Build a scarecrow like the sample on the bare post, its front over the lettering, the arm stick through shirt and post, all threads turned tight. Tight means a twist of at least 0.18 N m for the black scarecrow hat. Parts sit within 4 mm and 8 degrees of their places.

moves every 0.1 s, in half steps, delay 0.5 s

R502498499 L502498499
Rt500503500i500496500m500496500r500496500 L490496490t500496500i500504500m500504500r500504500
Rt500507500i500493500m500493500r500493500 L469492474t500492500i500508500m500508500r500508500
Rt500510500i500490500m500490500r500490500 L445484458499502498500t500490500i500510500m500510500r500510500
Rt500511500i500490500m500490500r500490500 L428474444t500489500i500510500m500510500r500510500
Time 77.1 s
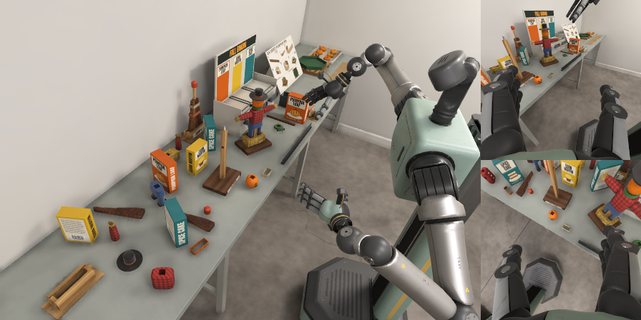C540 R585677560438578491490504599126t500425645i523574647m500574647r477574647e670643621 L578695449491520598599510507126t500576645i523426647m500426647r477426647e650709351

Rt500509499i500490499m500490499r500490499 L421466439t500491500i500510500m500510500r500510500
Rt500507499i500489499m500489499r500489499 L424460440t500492500i500511500m500511500r500511500
Rt500506500i500489500m500489500r500489500 L438460448501498502500t500494500i500511500m500511500r500511500
Rt500506500i500489500m500489500r500489500 L453464458t500494500i500511500m500511500r500511500
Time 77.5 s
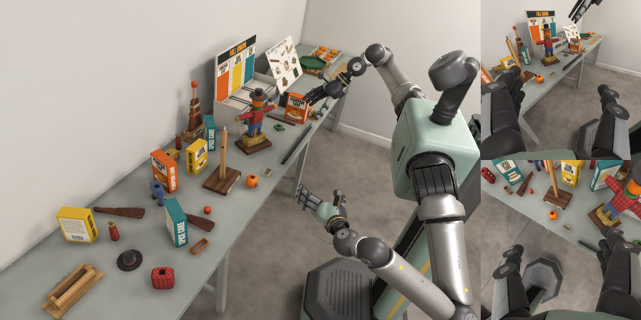C540 R585677560439578491490504599118t500431646i523567647m500567647r477567647e670643621 L571693444491520598599510507117t500569645i523434647m500434647r477434647e645705349

Rt500507500i500489500m500489500r500489500 L472476475t500494500i500511500m500511500r500511500
Rt500508500i500488500m500488500r500488500 Lt500493499i500510500m500510500r500510500
Rt500509500i500488500m500488500r500488500 Lt500492499i500504500m500504500r500504500
Rt500510500i500488500m500488500r500488500 Lt500491500i500504500m500504500r500504500
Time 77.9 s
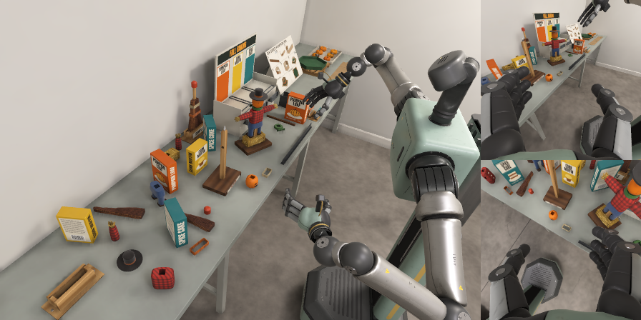C540 R585677560439578491490504599096t500440645i523554646m500554646r477554646e670643621 L555685431492520598599510506095t500559646i523446647m500446647r477446647e633694344

Rt500510500i500488500m500488500r500488500 L503498501t500490500
Rt500510500i500488500m500488500r500488500 Lt500498500i500503500m500503500r500503500
R503500501t500510500i500488500m500488500r500488500 Lt500491499i500508499m500508499r500508499
Rt500510500i500489500m500489500r500489500 L504498500t500500499i500501500m500501500r500501500
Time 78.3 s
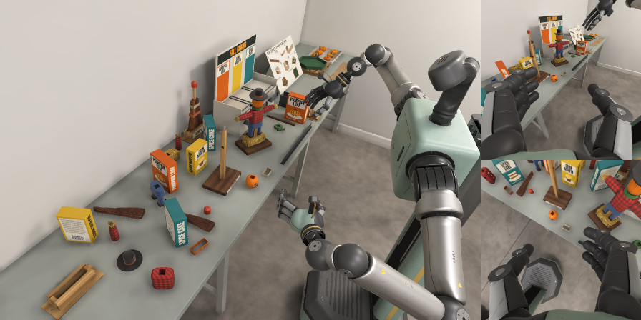C540 R585677560439578491490504599075t500447645i523540647m500540647r477540647e670643621 L551682428491520598599510507077t500552645i523457647m500457647r477457647e630691343

Rt500511500i500495500m500495500r500495500 Lt500497500
Rt500512500i500496500m500496500r500496500 Lt500499500
Rt500512500 L503498501
Rt500513499i500498500m500498500r500498500
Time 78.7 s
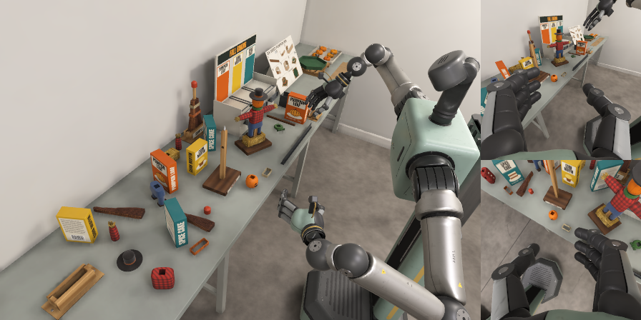C540 R585677560439578491490504599051t500458645i523527647m500527647r477527647e670643621 L551682428491520598599510507067t500546645i523460647m500460647r477460647e630691343

Rt500505498i500496499m500496499r500496499
Rt500502499i500499500m500499500r500499500
Rt500502500 B500501498
Rt500504500i500499500m500499500r500499500 B502504493
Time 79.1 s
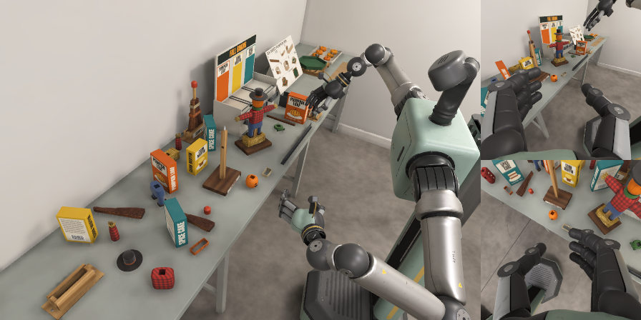C540 R585677560439578491490504599033t500470646i523520647m500520647r477520647e670643621 L551682428491520598599510507065t500543645i523460647m500460647r477460647e630691343

Rt500513496i500494498m500494498r500494498 L503498501 B504510485
Rt500501500i500501500m500501500r500501500 B507516476
Rt500500501 B509521468
B511526461
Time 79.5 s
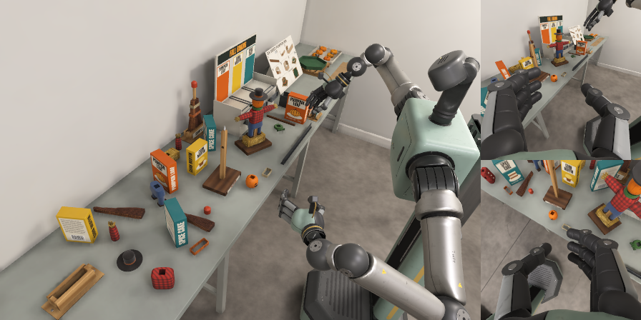C540 R585677560439578491491504599025t500476644i523518646m500518646r477518646e670643621 L551682428491520598599510507065t500543645i523460647m500460647r477460647e630691343

B513531453
B515534445
B518538439
B520542434
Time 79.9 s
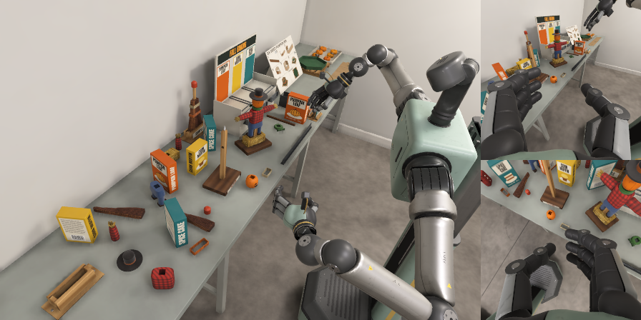C540 R587677561438578496499504600020t500480644i523518646m500518646r477518646e676643616 L542682433499520598599510499065t500543645i523460647m500460647r477460647e617691341

B521545430
B522547425
B523549421
B524550419
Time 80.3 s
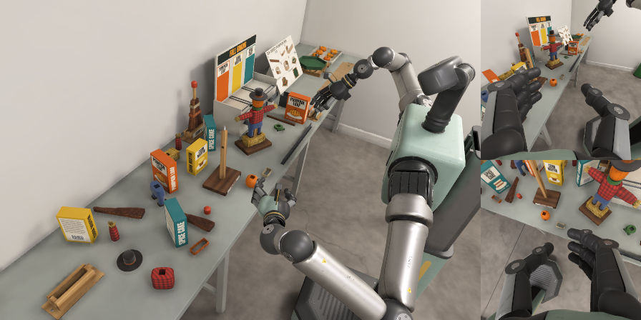C540 R592677563438578505513504599022t500479645i523519646m500519646r477519646e688643603 L529682442514520597598510484065t500543645i523460647m500460647r477460647e586691341

B525551418
B525552417
B525552417
B525551419
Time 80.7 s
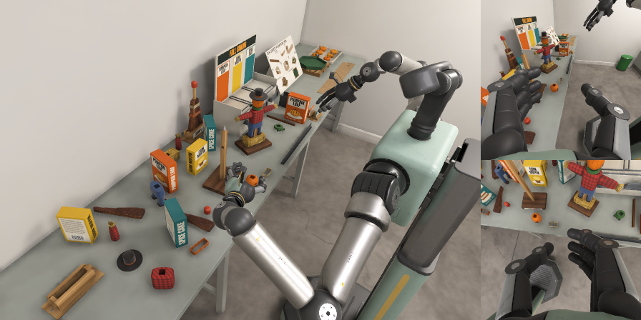C540 R598677563441578519535504594022t500479645i523519646m500519646r477519646e701643581 L509682460535520592592510463065t500543645i523460647m500460647r477460647e543691348

B524549422
B522547425
B521545428
B520542433
